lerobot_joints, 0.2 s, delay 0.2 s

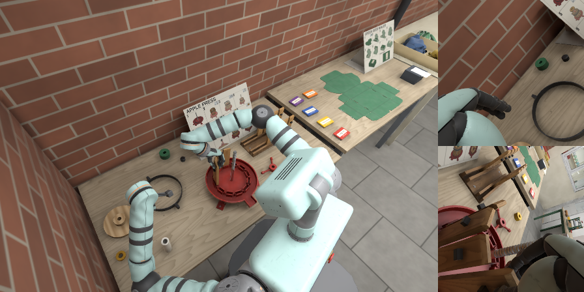R joints 110 38 -102 79 -115 141 -71, 465 -137 210, -27 12 -95, -38 -93 -1, 6, tips 12 29 105, 17 49 105, 3 47 105. L joints 56 34 -9 112 97 -136 75, 528 169 270, -3 -4 -100, -94 34 1, 81, tips 13 10 103, 18 -89 104, 3 -90 105. Torso joints 221. Base. Camera 63 346 1092, 41 -50 -76, -75 -66 3
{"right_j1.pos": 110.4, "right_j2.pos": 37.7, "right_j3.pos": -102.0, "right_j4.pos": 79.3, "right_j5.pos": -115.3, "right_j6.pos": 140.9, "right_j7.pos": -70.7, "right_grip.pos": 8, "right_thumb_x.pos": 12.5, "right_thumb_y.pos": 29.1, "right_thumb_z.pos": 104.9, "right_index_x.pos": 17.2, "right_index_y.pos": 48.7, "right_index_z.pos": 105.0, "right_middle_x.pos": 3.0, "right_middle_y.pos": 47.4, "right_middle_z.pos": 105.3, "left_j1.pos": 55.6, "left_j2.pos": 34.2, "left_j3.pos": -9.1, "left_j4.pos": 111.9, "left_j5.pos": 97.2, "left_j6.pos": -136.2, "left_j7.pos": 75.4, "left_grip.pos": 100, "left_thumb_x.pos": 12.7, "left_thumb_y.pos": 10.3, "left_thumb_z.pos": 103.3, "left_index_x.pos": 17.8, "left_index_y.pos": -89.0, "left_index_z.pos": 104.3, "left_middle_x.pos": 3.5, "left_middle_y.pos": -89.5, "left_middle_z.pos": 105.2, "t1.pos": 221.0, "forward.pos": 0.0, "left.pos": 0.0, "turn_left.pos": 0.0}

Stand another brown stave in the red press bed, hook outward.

{"right_j1.pos": 109.4, "right_j2.pos": 37.3, "right_j3.pos": -101.8, "right_j4.pos": 79.0, "right_j5.pos": -115.3, "right_j6.pos": 140.0, "right_j7.pos": -69.9, "right_grip.pos": 0, "right_thumb_x.pos": 11.8, "right_thumb_y.pos": 40.5, "right_thumb_z.pos": 101.1, "right_index_x.pos": 16.9, "right_index_y.pos": 43.5, "right_index_z.pos": 103.2, "right_middle_x.pos": 3.9, "right_middle_y.pos": 42.2, "right_middle_z.pos": 103.1, "left_j1.pos": 55.6, "left_j2.pos": 34.1, "left_j3.pos": -9.1, "left_j4.pos": 111.8, "left_j5.pos": 97.2, "left_j6.pos": -136.1, "left_j7.pos": 75.3, "left_grip.pos": 100, "left_thumb_x.pos": 12.7, "left_thumb_y.pos": 10.3, "left_thumb_z.pos": 103.3, "left_index_x.pos": 17.8, "left_index_y.pos": -89.0, "left_index_z.pos": 104.3, "left_middle_x.pos": 3.5, "left_middle_y.pos": -89.5, "left_middle_z.pos": 105.2, "t1.pos": 220.9, "forward.pos": 0.0, "left.pos": -0.1, "turn_left.pos": 0.0}
